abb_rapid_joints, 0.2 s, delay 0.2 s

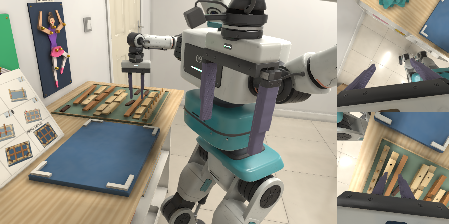R joints 102 125 -96 140 -91 98 -51, 186 -446 89, 0 1 -100, 92 -40 0, 39. L joints 5 127 23 118 136 -94 36, 300 322 313, 0 0 -100, 0 -100 0, 128. Torso joints 318. Base. Camera 602 649 537, -43 -80 -41, -89 46 3
T_ROB_R: MoveAbsJ [102.4,124.8,-95.9,139.8,-90.9,97.9,-51.3], vmax, fine, tool0;
T_ROB_R: g_MoveTo 38.7;
T_ROB_L: MoveAbsJ [5.5,126.6,23.0,118.0,135.6,-94.3,35.8], vmax, fine, tool0;
T_ROB_L: g_MoveTo 128.0;
Set_torso [317.8];
Set_base [0.0,0.0,0.0];

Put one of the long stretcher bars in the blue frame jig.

T_ROB_R: MoveAbsJ [97.6,137.9,-92.2,138.9,-91.9,96.0,-51.8], vmax, fine, tool0;
T_ROB_L: MoveAbsJ [5.4,126.6,23.0,118.0,135.6,-94.2,35.9], vmax, fine, tool0;
